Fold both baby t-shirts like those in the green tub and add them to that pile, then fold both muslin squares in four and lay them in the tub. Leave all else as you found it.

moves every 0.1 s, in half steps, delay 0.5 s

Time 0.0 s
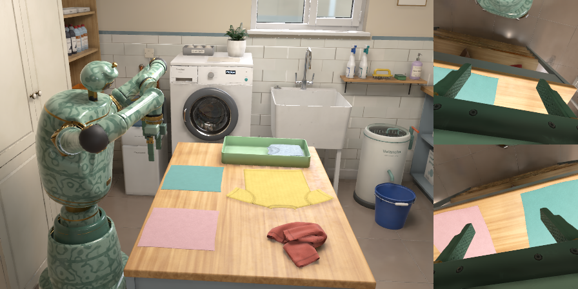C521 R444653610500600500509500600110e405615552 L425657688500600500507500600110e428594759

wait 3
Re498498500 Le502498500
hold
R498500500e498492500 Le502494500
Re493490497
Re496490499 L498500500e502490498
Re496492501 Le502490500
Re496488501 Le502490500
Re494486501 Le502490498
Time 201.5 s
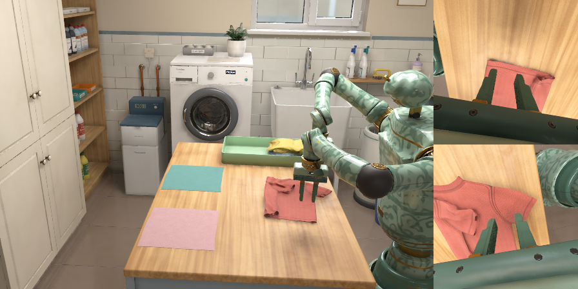C521 R604673626500600500599500484030e627592689 L582675558500600500401500516031e609620491

R528528492 L519528511
R531532490 L519530511
R529532490 L519532511
R530532492 L519532511
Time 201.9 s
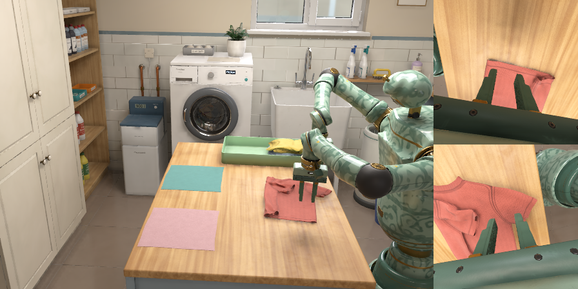C521 R605674625500600500599500484036e626593689 L583676559500600500401500516037e608621491

R530530492 L519532511
R524524492 L514524507
R518518495 L510518505
R510510497 L506508504
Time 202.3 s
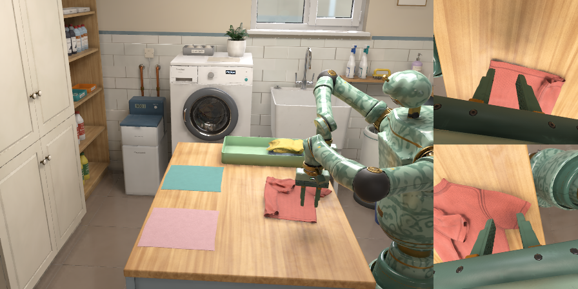C521 R611681624500600500599500484036e624595687 L587682561500600500401500516037e607625492

hold
R502498500
hold
L500500500
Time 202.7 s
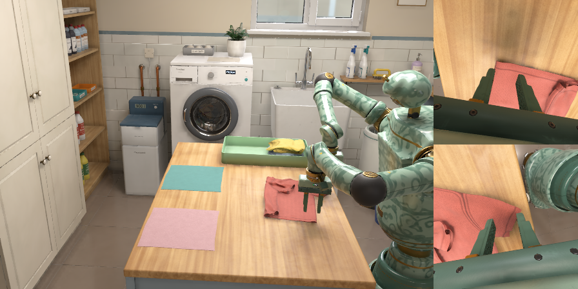C521 R616687622500600500599500484036e621597684 L590688563500600500401500516037e607628493

R500506500 L500504500
R502512498 L498510500
R502518498 L498516502
R502524498 L498520502
R502526500 L498522500
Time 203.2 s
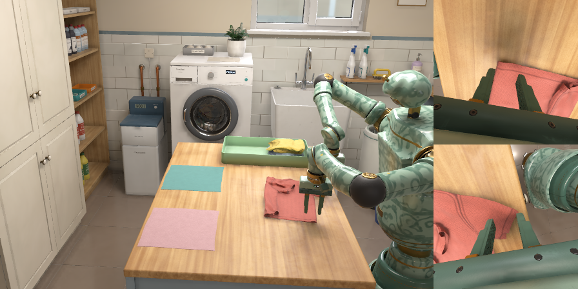C521 R617688622500600500599500484036e621597684 L591689563500600500401500516037e607628493

R502524500 L500522500
R502520498 L500520500
R500514500 L500514500
R500508500 L502506500
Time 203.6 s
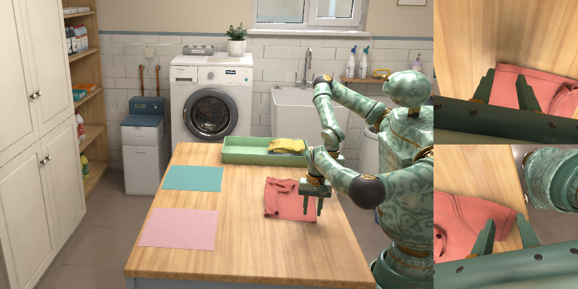C521 R617691621500600500599500484036e619600683 L590692563500600500401500516037e606631494

hold
hold
L500500500
hold
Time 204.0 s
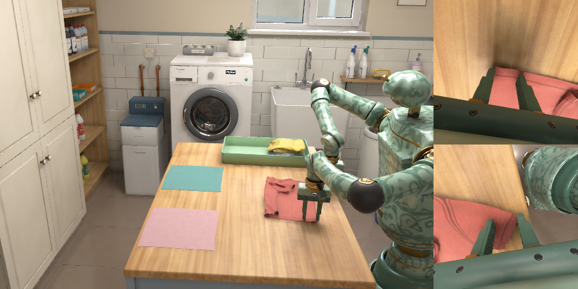C521 R617696621500600500599500484036e617603682 L590697563500600500401500516037e606634494

hold
hold
hold
L500500502
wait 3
R494502502500500500490 L492500501500500500490
R488502503500500500490 L488502501500500500490
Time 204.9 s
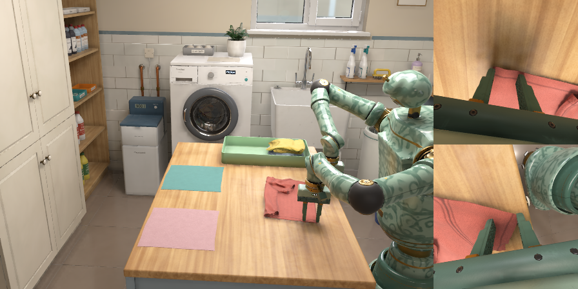C521 R617697621500600500599500484036e617603682 L590697564500600500401500516037e606634494

L492502503
R496500500
hold
hold
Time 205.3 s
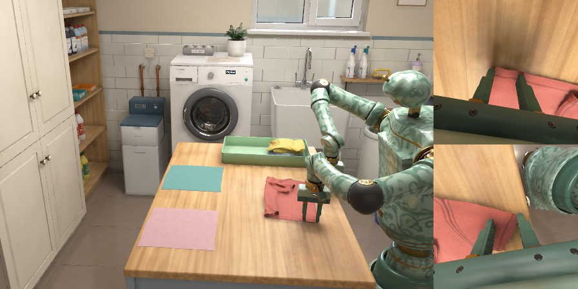C521 R617696621500600500599500484034e617603682 L589697564500600500401500516026e606634494

L500500500502500500503
R500502500500500500503 L500500500502500500503
L500500498500500500497
R502502500500500500497
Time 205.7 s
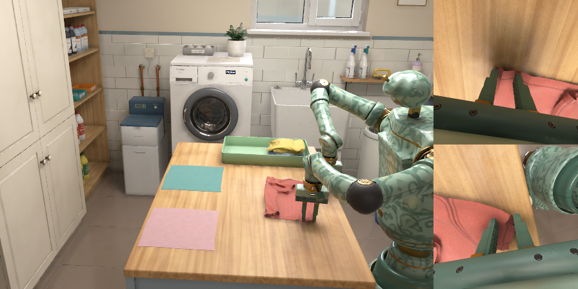C521 R615696621500600500599500484026e617603683 L588697564500600500401500516026e606634495

hold
R500502502500500500490 L500500500500500500490
R494502502 L494500502
R490502503 L490500503
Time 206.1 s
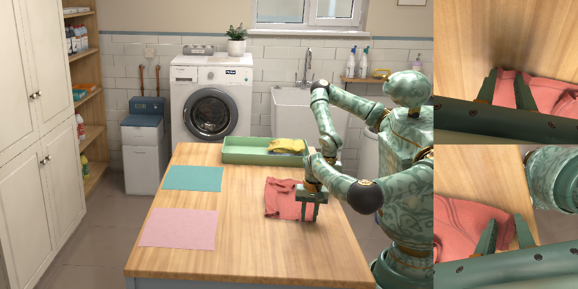C521 R615697621500600500599500484029e617603683 L588697564500600500401500516026e606634495

hold
hold
L500500500
hold
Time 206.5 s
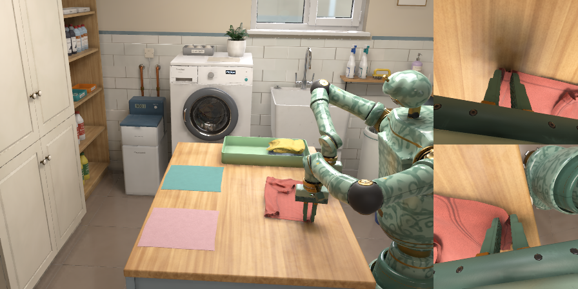C521 R615697622500600500599500484016e617603683 L588697564500600500401500516016e606634495

R498502500500500500492 L500500500500500500492
R496502500500500500492 L496500500500500500492
R494502500500500500495 L494500500500500500492
L496502502500500500495
hold
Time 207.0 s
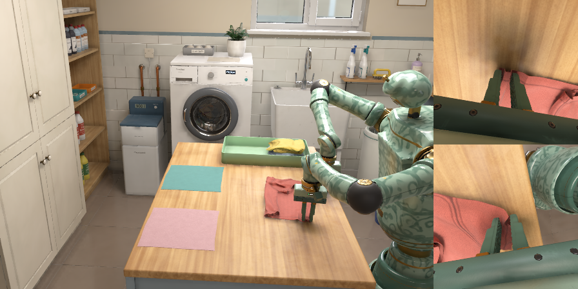C521 R614697622500600500599500484016e617604683 L587697564500600500401500516016e606634495

L500500500
hold
hold
hold
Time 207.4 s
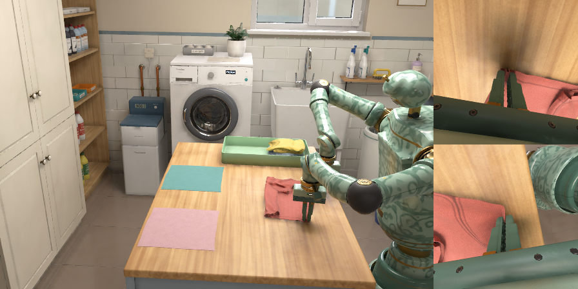C521 R613697622500600500599500484003e617604683 L586697564500600500401500516004e606634496

hold
R498490502500500498500 L500496500
R494476502 L500492500500500496500
R490462503500500496500 L500486500500500494500
R486452503499500492500 L498480502497500492500
R478452501499500492500 L496480502497500490500
R472456504499500492500 L494482502497500490500
R466460504499500492500 L492484501499500490500
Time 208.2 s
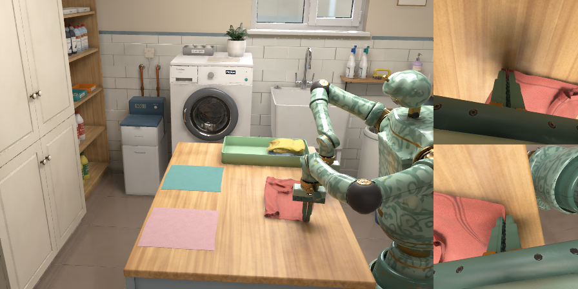C521 R613695622501600500599499484003e618602684 L586697564501600500401501516003e606634496

R462464506499500492500 L492486501499500488500
R456470507497500492500 L492488503497500490500
R454476507497500492500 L492488503497500490500
R450482507499500492500 L490488503499500490500
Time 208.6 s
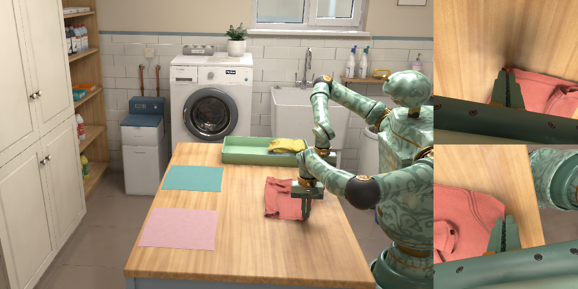C521 R609685623506600499599494484003e621598686 L585693565507600499402507516003e604631498

R448486507499500492500 L490492503499500490500
R448494507499500492500 L490496501499500490500
R448500507499500492500 L488498501497500488500
R450506507500500494500 L488500503497500488500
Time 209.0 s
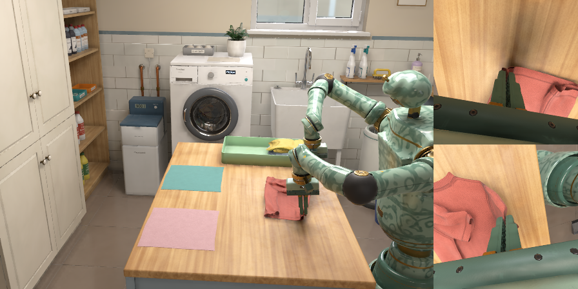C521 R598677624513599497598487485003e622598687 L583690565516599497403516516003e603629501

R450508507498500494500 L490500503497500490500
R452516507497500492500e477540479 L492504501499500490500
R454526507499500492500e476546477 L490506501499500490500
R458534505499500492500e476556477 L492510503497500488500
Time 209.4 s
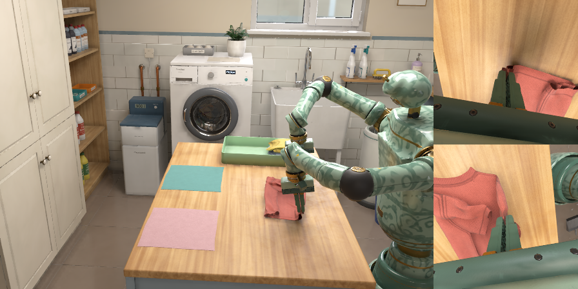C521 R588676626519598497597480485003e618602683 L580689565523597497404523516003e602628505

R464538504499500492500e480556477 L492512503497500490500
R474544506500502494500e485546479 L494514502499500490500
R482546503500500494500 L498514498499500492500
R488540501500500496500 L500514500498500494500
